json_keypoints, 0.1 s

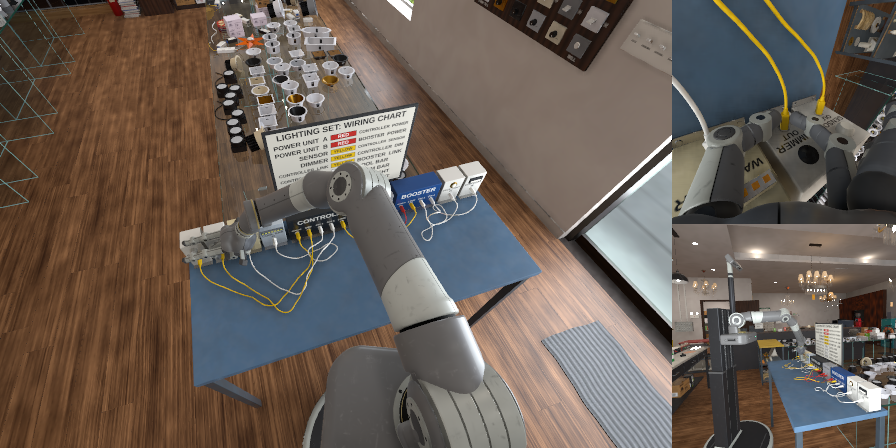R 507 599 50, -9 58 -81, -33 75 57, 10, tips 0 -16 175, 30 126 155, 0 18 178, -30 126 156. Base. Head 5 54. Camera 12 163 969, 58 5 -81, 9 -100 0
{"arm": {"points": [517.1, 529.3, 147.9, 511.6, 587.3, 41.9, 501.5, 610.0, 59.1], "thumb": [0.0, -15.5, 175.3], "index": [30.3, 125.7, 155.5], "middle": [0.0, 18.0, 177.6], "ring": [-30.3, 125.9, 155.6]}, "base": [0.0, 0.0, 0.000], "head": [0.089, 0.943]}

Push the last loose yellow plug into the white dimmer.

{"arm": {"points": [517.9, 526.9, 150.0, 514.4, 580.6, 40.6, 500.3, 612.3, 64.8], "thumb": [0.0, -24.0, 175.3], "index": [30.3, 125.1, 156.2], "middle": [0.0, 23.1, 177.7], "ring": [-30.3, 126.2, 155.3]}, "base": [-0.1, 0.0, 0.000]}
